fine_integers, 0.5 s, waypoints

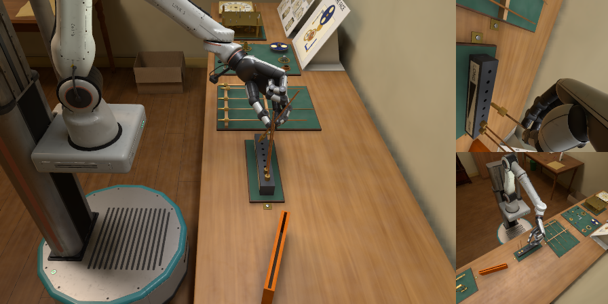R 616 -99 166, 14 -92 -37, 93 25 -26, 0, tips 22 57 176, 34 78 178, 9 77 178, -14 60 79, -31 60 72. Base. Camera 497 -870 743, 0 74 -67, 100 1 1
61559,-9910,16585,11379,17868,-10820,0,2162,5730,17610,3397,7775,17762,886,7692,17760,-1395,6007,7941,-3113,5965,7193,0,0,0

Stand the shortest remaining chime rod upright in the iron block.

61495,-13092,15952,12615,13795,-12658,0,2329,7147,17136,3242,7082,17500,789,6992,17496,-1415,6038,7923,-3060,5962,7176,11,-14,0
